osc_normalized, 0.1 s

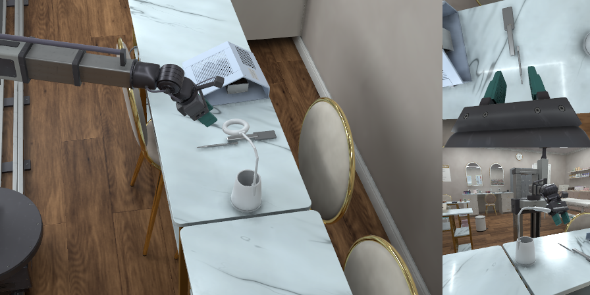R 768 -225 129, 60 2 -80, 3 -100 0, 43. Camera 441 -1670 1429, 18 70 -69, 98 -20 5

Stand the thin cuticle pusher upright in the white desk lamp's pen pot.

[0.001, 0.000, -0.062, 0.000, 0.000, 0.000, 0.09]
